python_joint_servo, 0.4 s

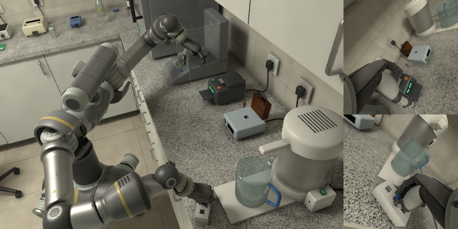R joints 122 59 -88 103 -106 57 -151, 733 -222 953, 4 2 -100, 94 34 4, 9, tips 12 28 104, 20 51 105, 5 48 105, -8 36 47, -18 35 42. L joints 146 77 -75 119 89 -96 43, 573 321 1147, 0 0 -100, -100 -3 0, 70, tips 13 3 105, 20 -78 106, 5 -82 105, -8 -34 56, -18 -32 50. Torso joints 132. Camera 861 -710 1782, -29 70 -65, 95 30 -10
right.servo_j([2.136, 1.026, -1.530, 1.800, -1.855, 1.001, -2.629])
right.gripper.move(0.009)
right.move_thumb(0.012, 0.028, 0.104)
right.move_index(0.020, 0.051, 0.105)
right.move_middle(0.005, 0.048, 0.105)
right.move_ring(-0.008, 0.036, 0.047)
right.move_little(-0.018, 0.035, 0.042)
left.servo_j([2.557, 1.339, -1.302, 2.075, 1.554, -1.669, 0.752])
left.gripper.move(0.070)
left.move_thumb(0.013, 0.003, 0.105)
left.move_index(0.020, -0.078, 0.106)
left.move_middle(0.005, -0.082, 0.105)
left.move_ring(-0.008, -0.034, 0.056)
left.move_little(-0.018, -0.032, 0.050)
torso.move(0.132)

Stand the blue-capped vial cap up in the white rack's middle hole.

right.servo_j([2.137, 1.027, -1.530, 1.801, -1.854, 1.001, -2.630])
right.gripper.move(0.020)
right.move_thumb(0.012, 0.021, 0.104)
right.move_index(0.020, 0.058, 0.105)
right.move_middle(0.005, 0.058, 0.105)
right.move_ring(-0.008, 0.035, 0.047)
right.move_little(-0.018, 0.034, 0.044)
left.servo_j([2.436, 1.238, -1.425, 1.911, 1.382, -1.481, 0.744])
left.gripper.move(0.037)
left.move_thumb(0.013, -0.015, 0.105)
left.move_index(0.020, -0.060, 0.105)
left.move_middle(0.005, -0.064, 0.105)
